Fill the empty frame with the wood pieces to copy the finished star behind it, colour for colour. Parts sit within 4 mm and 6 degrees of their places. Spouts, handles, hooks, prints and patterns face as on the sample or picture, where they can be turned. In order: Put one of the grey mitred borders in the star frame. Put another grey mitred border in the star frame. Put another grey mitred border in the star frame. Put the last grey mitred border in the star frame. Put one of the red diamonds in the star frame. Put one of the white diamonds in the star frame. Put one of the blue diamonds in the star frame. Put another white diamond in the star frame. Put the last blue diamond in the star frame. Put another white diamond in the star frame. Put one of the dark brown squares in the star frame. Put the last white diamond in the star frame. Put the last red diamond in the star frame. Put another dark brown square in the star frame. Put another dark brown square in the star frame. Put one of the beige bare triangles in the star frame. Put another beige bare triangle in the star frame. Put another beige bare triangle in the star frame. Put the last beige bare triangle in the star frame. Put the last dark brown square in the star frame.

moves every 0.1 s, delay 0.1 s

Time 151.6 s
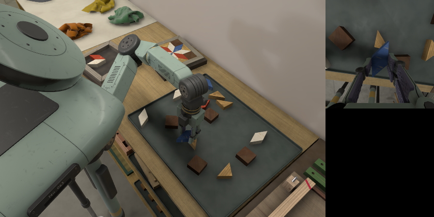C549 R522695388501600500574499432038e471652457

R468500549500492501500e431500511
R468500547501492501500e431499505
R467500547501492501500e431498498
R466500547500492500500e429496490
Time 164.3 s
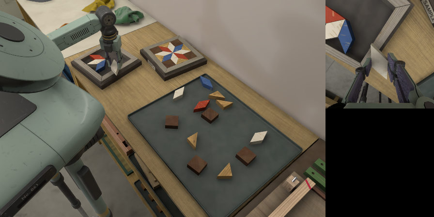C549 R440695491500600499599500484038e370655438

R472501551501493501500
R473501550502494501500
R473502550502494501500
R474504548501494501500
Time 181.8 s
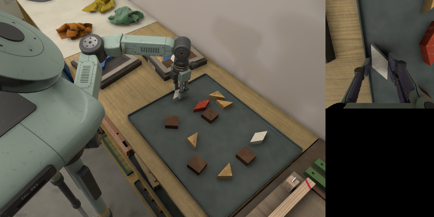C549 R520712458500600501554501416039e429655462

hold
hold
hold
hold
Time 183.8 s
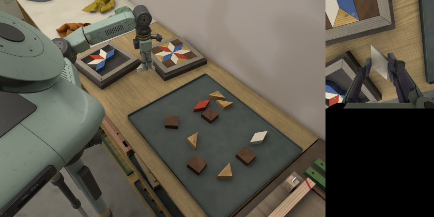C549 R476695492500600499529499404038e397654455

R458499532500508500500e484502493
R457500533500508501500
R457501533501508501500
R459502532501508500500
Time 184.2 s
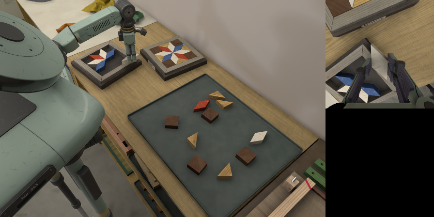C549 R458695506500600499517499401038e389654451

R459504531501508500500
R465508527500507501500
R473510521500505501500
R484511512501503501500
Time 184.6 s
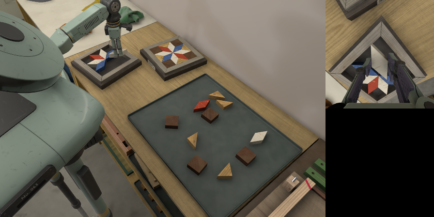C549 R441697519500600499506499400038e386657451

R493511506
R498508502
hold
hold
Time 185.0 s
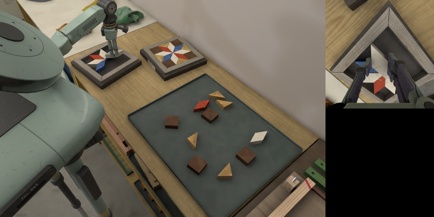C549 R436701523499600500503500400038e385659451

hold
R500501500500501500500
R500503499
R499505499
R499507500
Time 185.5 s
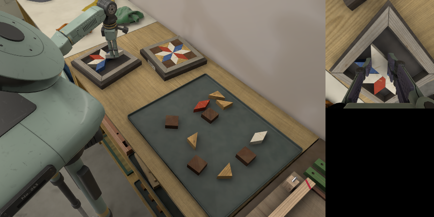C549 R436702522499600500502500400038e385659451

R500511501
R500514500
R500512500
R499507500
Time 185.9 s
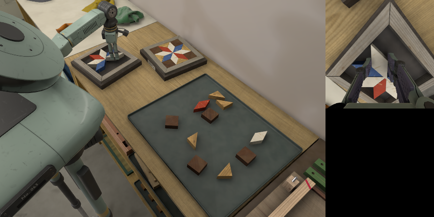C549 R436706522499600500502500400038e384661451

R500504500
R500503500
hold
hold
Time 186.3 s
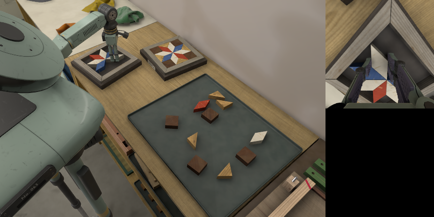C549 R436709523499600501502501400038e384663450

R500501500500500500510
R500501500500500500506
hold
hold
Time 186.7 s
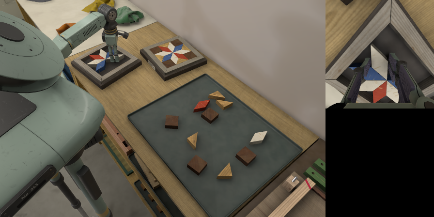C549 R436709523500600501502501400044e383663450

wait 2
R500491500
R503482498
R516479489500499500500
R529483478
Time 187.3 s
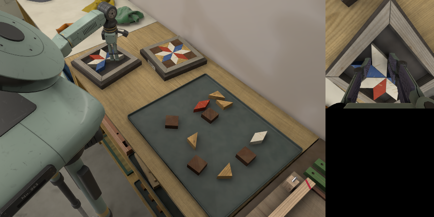C549 R436705522499600501502501400044e384661450

R539489471500498500500
R543494468499497500500
R543498467499497500500
R544499467
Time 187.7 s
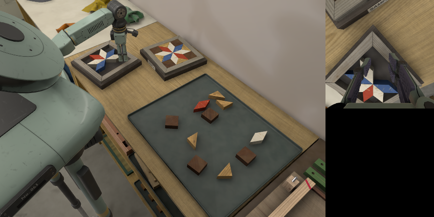C549 R451700511499600501505501400044e387657451

R544500466500497499500
R545500466
R544501467499497500500
R544501467499497500500
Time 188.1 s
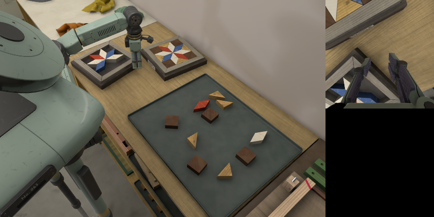C549 R470700496499600501509501400044e392655453

R544500468
R544500468500498499500
R545500466500497499500
R543501467499497500500
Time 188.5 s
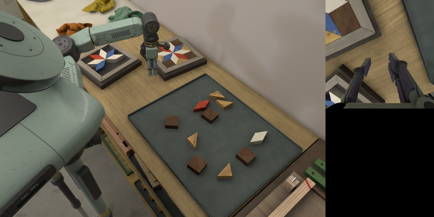C549 R489700482499600501513501401044e404652457

R543500468499497500500e535498507
R543500467
R544500466500498499500
R544500467500497499500
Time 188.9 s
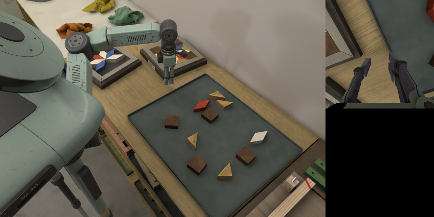C549 R508700468499600500517500401044e419650460

R544500468500497500500
R544501468500497500500
R543502467
R541503468500498499500
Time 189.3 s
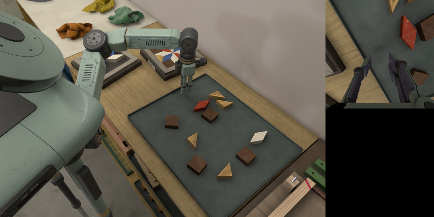C549 R527700453499600500521501402044e438648459

R535505473500498499500
R530506478500498499500
R519508486
R511509492
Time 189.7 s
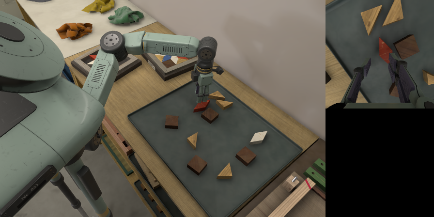C549 R542702442499600500524501403044e454648456

R504507497
hold
hold
hold
